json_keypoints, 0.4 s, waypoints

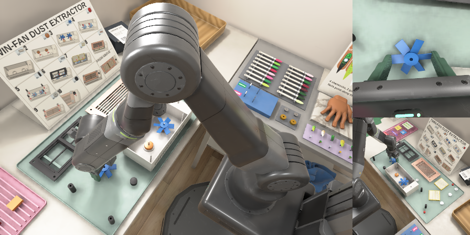R 495 179 19, 0 0 -100, 16 -99 0, 76. Base. Camera 205 380 790, 21 -54 -82, -85 -51 12
{"arm": {"points": [494.6, 179.6, 138.5, 487.0, 226.6, 18.4, 502.3, 131.9, 18.7]}, "base": [0.0, 0.0, 0.000]}

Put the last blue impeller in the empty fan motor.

{"arm": {"points": [492.0, 175.6, 237.8, 485.8, 215.4, 117.8, 498.7, 135.5, 117.9]}, "base": [0.2, 0.0, 0.000]}
